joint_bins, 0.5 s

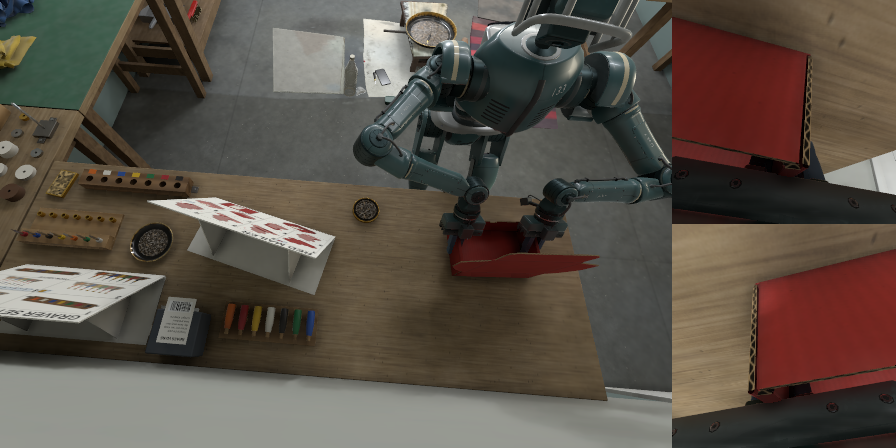R joints 91 39 -107 120 -130 72 -93, 470 -124 24, 52 2 -85, -5 100 -1, 9. L joints 71 38 -85 122 40 -89 86, 461 110 26, 55 1 -84, -5 100 -2, 19. Torso joints 304. Base. Camera 773 -484 906, -38 -1 -93, -7 100 2

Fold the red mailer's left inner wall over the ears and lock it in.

129 128 129 128 130 129 127 16 126 128 127 128 125 130 128 44 127 128 128 128
